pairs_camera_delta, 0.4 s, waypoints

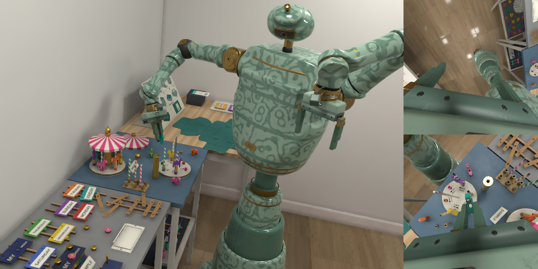R -193 11 1782, 20 98 9, -74 21 -64, 13. L 328 7 1129, -10 90 42, -65 -38 66, 110. Base. Camera 948, 11 -90 -42

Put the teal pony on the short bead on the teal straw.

R: position x=+24 y=+16 z=-21 rotation rx=-0.2 ry=-0.2 rz=+0.3 grip=-5 | L: position x=+0 y=+0 z=+0 | base forward=+0 left=+0 turn_left=+0.0
